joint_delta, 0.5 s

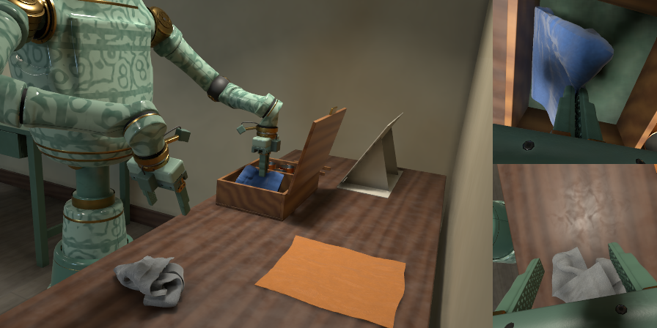R joints 54 51 -72 97 108 -76 -30, 427 -198 168, -2 44 -90, 100 0 -2, 78. L joints 32 44 -43 93 86 -107 67, 428 309 114, 0 -2 -100, -1 100 -2, 3. Torso joints 481. Base. Camera 944 -900 516, -41 87 -28, 89 45 7

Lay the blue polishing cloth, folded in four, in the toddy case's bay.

L474502514441460568413497 B500500500
